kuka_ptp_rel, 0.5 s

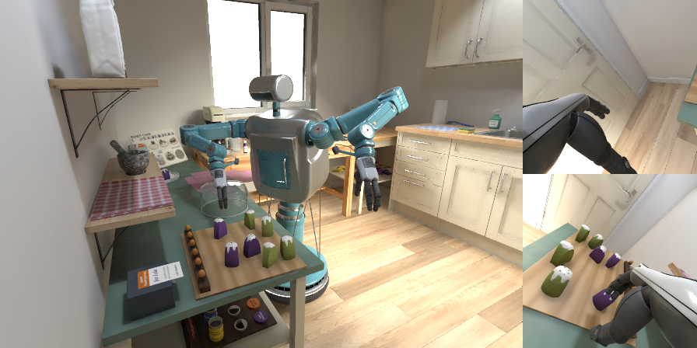R joints 104 27 -99 111 61 -53 47, 503 10 116, -2 1 -100, 67 74 -1, 60, tips 15 9 124, 24 84 125, 7 84 125. L joints 57 130 -55 134 70 -50 73, 349 531 210, 0 0 -100, -73 -68 0, 96, tips 15 12 123, 21 -106 124, 4 -106 125. Torso joints 180. Base. Camera 1170 808 556, -72 -63 -30, -65 76 -2

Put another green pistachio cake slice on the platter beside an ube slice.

R: PTP_REL {A1 -0.71, A2 -13.86, A3 -0.81, A4 -1.73, A5 -2.74, A6 -1.30, A7 2.07}
R: GRIP(60.1)
L: PTP_REL {A1 -0.12, A2 -0.25, A3 -0.17, A4 -0.01, A5 -0.40, A6 -0.02, A7 0.27}
SET_torso({t1 1.4})
